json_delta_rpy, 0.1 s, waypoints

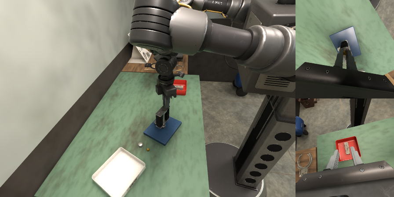R 483 -154 181, -64 -8 -77, -12 99 0, 36. L 430 188 154, 0 0 -100, -62 79 0, 11. Camera 299 743 640, 29 -73 -62, -94 -32 -7

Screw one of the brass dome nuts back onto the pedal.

{"right": {"position": {"x": -0.5, "y": 0.2, "z": -0.7}, "rotation": {"roll": 0.3, "pitch": -0.3, "yaw": 0.1}}, "left": {"position": {"x": -0.2, "y": 0.9, "z": 0.3}, "rotation": {"roll": 0.2, "pitch": -0.2, "yaw": -26.9}, "grip": 0.00}}
